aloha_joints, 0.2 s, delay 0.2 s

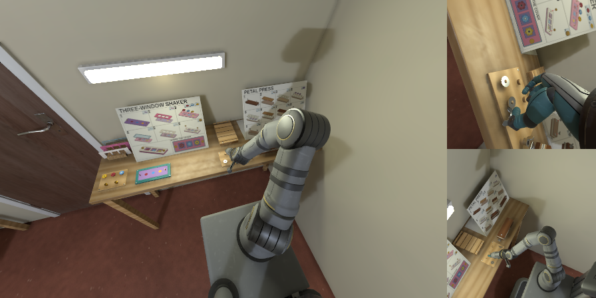R joints 41 33 35 134 21 -24 -66, 457 -37 850, 11 -29 -95, 94 33 1, 20, tips 13 17 91, 14 62 91, 5 36 62. Torso joints 577. Base. Camera 12 139 1542, 59 -16 -79, -26 -96 0
[0.715, 0.576, 0.609, 2.334, 0.371, -0.421, -1.144, 0.24, 0.013, 0.017, 0.091, 0.014, 0.062, 0.091, 0.005, 0.036, 0.062, 0.577, 0.000, 0.000, 0.000]

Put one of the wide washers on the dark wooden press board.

[0.698, 0.654, 0.577, 2.303, 0.340, -0.453, -1.160, 0.24, 0.014, 0.017, 0.090, 0.013, 0.062, 0.092, 0.006, 0.036, 0.062, 0.577, 0.000, 0.000, 0.000]
